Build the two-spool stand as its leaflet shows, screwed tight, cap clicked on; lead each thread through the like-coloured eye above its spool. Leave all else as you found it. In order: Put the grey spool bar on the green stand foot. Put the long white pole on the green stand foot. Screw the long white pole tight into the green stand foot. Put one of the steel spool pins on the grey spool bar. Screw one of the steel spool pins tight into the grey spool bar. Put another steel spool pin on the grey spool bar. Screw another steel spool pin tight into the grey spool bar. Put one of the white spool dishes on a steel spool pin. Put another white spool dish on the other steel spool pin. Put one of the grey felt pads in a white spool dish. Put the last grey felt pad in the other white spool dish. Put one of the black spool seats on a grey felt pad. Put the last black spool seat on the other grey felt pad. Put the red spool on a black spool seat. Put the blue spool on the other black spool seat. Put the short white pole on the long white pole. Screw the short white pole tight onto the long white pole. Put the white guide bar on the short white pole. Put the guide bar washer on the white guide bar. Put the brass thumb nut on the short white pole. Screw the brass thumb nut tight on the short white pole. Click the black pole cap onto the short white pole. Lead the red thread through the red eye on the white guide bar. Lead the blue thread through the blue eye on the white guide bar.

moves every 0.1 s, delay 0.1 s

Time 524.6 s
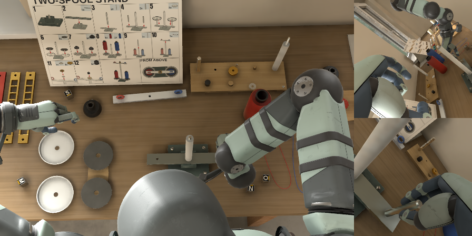C570 R528771322501600499493501600003t511530604i520548606m505543605r492536547e562672323 L434715325541591511412542479028t513489590i513433591m505464562r492466555e399630278

R500499499500497500500t501500500i499501500m500501500
R500500499500489500500t501499500i500501500m500502500
R500500499500482500500t501496500i500504499m500504500
R500499499500479500500t501492500i500508499m500512501r500499503e528481497
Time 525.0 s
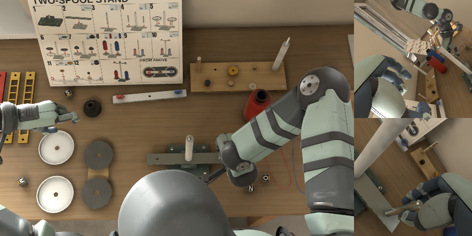C570 R528771322501600499483501598006t511528604i519550606m504544604r492536547e564670323 L434715325541591511412542479028t513489590i513433591m505464562r492466555e399630278

R500498499500478500500i500507499m501515501r500498505e529485495
R501498500500476501500t501497500i500504500m501510501r500498505
R501499500500470501500i501500500m501503501r500499505
R500499500500464501500i500499500m500499500e513491496
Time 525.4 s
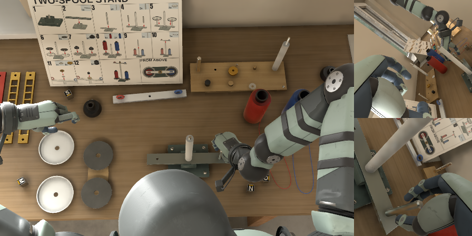C570 R528771322501600499451502587023t512522604i520557605m505558605r492534552e574663322 L434715325541591511412542479028t513489590i513433591m505464562r492466555e399630278

R500499500500460501500i500499500m500498500r500500503
R501499500500453501500
R501500499500447501500
R501499499500445500500
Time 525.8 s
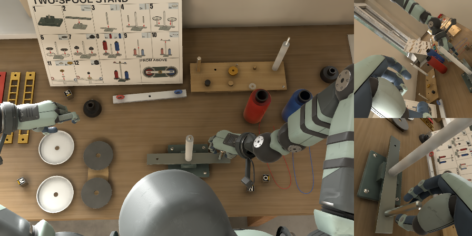C570 R527771323501600499409501542021t513523604i520556605m505556605r492533555e577659320 L434715325541591511412542479028t513489590i513433591m505464562r492466555e399630278

R501500498500445500500
R500500498500445500500
R500500498499445500500
R501499498499446500500
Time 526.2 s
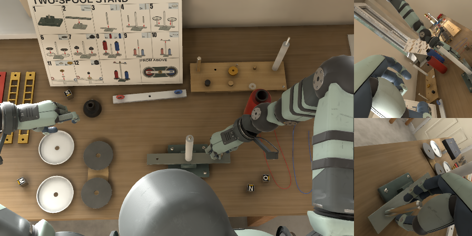C570 R527771323501600500407501463021t513523604i520556605m505556605r492533556e567657322 L434715325541591511412542479028t513489590i513433591m505464562r492466555e399630278

R501499498499446500500t500502500i500497500m500498500
R501500498500446500500t500505500i500495500m500495500
R501500498500455500500i500494500
R501500498500475500500t500504500i500494500m500495500
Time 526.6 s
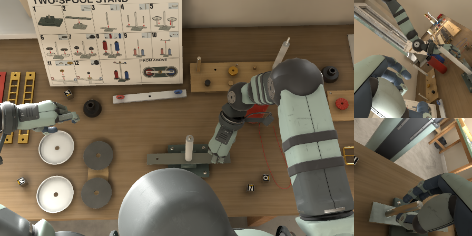C570 R527771323500600500460500408015t513525604i520553606m505553605r492533556e548659322 L434715325541591511412542479028t513489590i513433591m505464562r492466555e399630278

Rt500504500i500494500m500495500
Rt500504500i500494500m500495500
R501500499500500500500t500499500i500494500m500495500
Rt500502499i500498499m500499499
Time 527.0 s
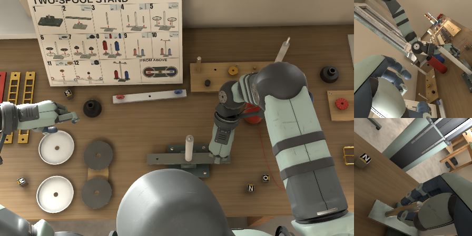C570 R528771323500600499473499404006t512528605i520547606m505548606r492533556e542660321 L434715325541591511412542479028t513489590i513433591m505464562r492466555e399630278

Rt501508498i499496498m500498499r500500499
Rt502514496i498495497m500496498r500500497
R501499499500500500500t502516495i498493497m499494497
R501499498500508500500i498492497
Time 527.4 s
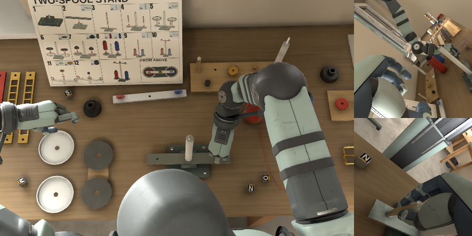C570 R527771323501600499473500404004t513530604i520547606m506547605r492533554e542660321 L434715325541591511412542479028t513489590i513433591m505464562r492466555e399630278

R501499498500529500500i498491497m499494497r500500498
R501499499500547500500r500500498e548494506
R501499499500554500500r500500498
R501498499500549500500
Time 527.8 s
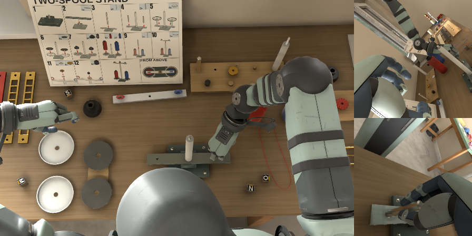C570 R527771323501600499432500427003t512530604i520546606m504546604r492533551e552658322 L434715325541591511412542479028t513489590i513433591m505464562r492466555e399630278

R501498499500535500500r500500498
R500499499500523500500
R500499499501519500500
R501498499501518501500r500501498
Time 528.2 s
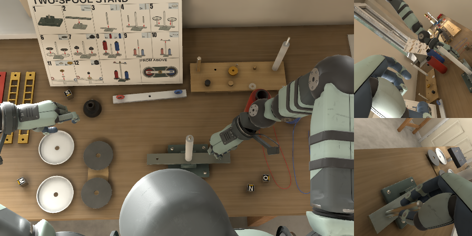C570 R527771323501600499406501467003t512530604i520546606m504546604r492533549e565657322 L434715325541591511412542479028t513489590i513433591m505464562r492466555e399630278

R501498499500518501500
R501499500500523500500
R500499500500537500500
R501499500501549500500i498491496r500501499
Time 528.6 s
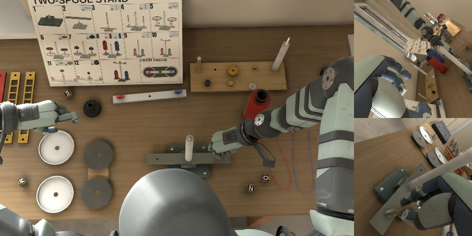C570 R527771323501600499400501499003t512530604i520546606m504546604r492534548e571657321 L434715325541591511412542479028t513489590i513433591m505464562r492466555e399630278

R501499499501553500500e520510497
R501499500500552500500
R501499500500545500500
R501499499500539500500
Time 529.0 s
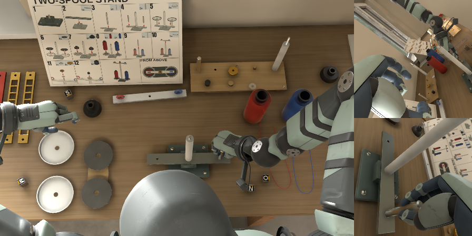C570 R527771322501600498426502567003t512530604i520546606m504546604r492535547e579660320 L434715325541591511412542479028t513489590i513433591m505464562r492466555e399630278

R501499499501535500500
R501499499501530500500
R501499499500525500500e482513504
R501499499500523500500e473516506
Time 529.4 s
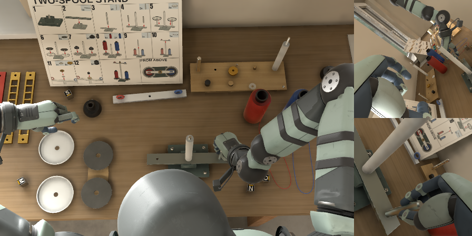C570 R527771322500600499465501594003t512530604i520546606m504546604r492535547e573664322 L434715325541591511412542479028t513489590i513433591m505464562r492466555e399630278

R501499499500523500500m500496498r499501500e465518503
R501499500500518499500t501506498i499496498m500498499
R501499500500510499500t500499500i499500500m500499500r500499500
Ri500501500m500501500r501499500
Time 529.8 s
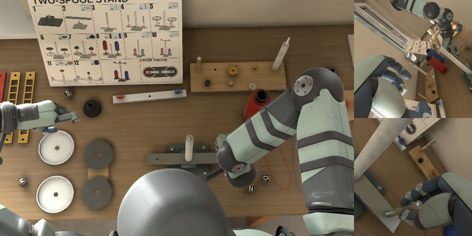C570 R527771322501600499492501600004t511530604i520546605m504546605r491536547e562671323 L434715325541591511412542479028t513489590i513433591m505464562r492466555e399630278

R501499499
Rt501500500i500501500m500501500
Rt501499500i500502500m500502500
Rt501495500i500507500m500506500r500500501
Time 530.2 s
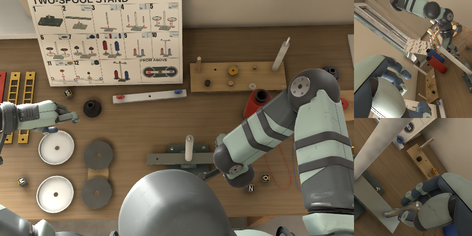C570 R527771323501600499493501600007t511528605i520548606m504547605r492535547e560671323 L434715325541591511412542479028t513489590i513433591m505464562r492466555e399630278

R501499499500499500500t501493499i500509499m500508500r500499504
R502500498500494500500t501495500i500507500
R502500498500485500500t500498500m501504500r500499505
R502500499500480500500r499499505e528480497
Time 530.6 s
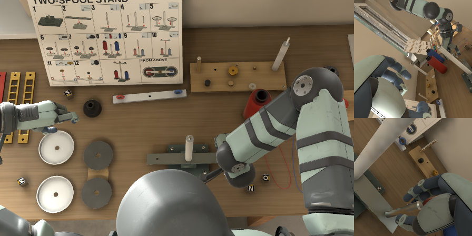C570 R527771322501600499487501599021t513522604i520556605m504555605r492534550e561670323 L434715325541591511412542479028t513489590i513433591m505464562r492466555e399630278

R501499499500478500500t500501500e529482496
R501498499500477501500r500500503e527487495
R500498500500473501500
R500498500500467501500
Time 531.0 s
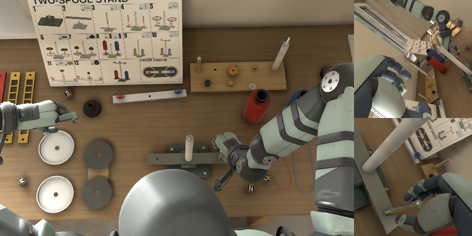C570 R528771322501600499456502590021t512523604i520556606m505556605r492533555e572664322 L434715325541591511412542479028t513489590i513433591m505464562r492466555e399630278

R500498500500462501500e512492496
R500499500500456501500
R501500500500450501500
R501499499500446501500
